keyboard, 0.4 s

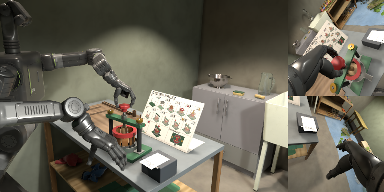R -125 444 702, 0 100 0, 100 0 -4, 96, tips 15 -12 123, 21 106 124, 4 106 125, -13 107 122, -28 104 102. L -97 377 1126, 0 100 -1, -97 -1 -25, 53, tips 16 -12 124, 24 -79 125, 6 -80 125, -10 -43 56, -22 -42 51. Base. Camera 1434, 0 28 96, 100 -1 0

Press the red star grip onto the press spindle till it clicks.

L> a2 w1 x15
